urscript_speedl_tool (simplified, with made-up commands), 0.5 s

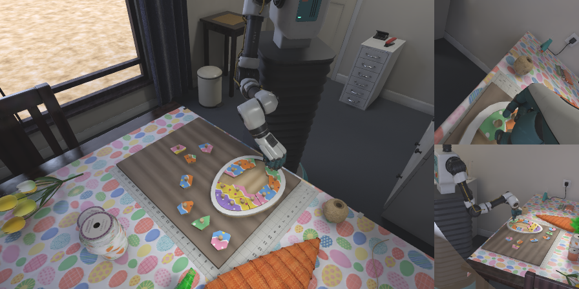R 202 660 615, 1 100 0, 77 -1 -64, 12, tips 15 28 125, 15 66 126, 6 43 73, -10 41 65, -21 39 59. Base. Camera 723, 0 67 74, 100 0 0

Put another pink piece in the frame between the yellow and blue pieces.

speedl(in_tool([-0.072, -0.201, -0.043, 0.01, 0.00, -0.34]), a=5)
rq_move(223)
set_thumb([0.000, 0.000, 0.000])
set_index([0.000, 0.000, 0.000])
set_middle([0.000, 0.000, 0.002])
set_ring([0.000, 0.000, 0.000])
set_little([0.000, 0.000, 0.000])
set_base([0.000, 0.000, 0.000])
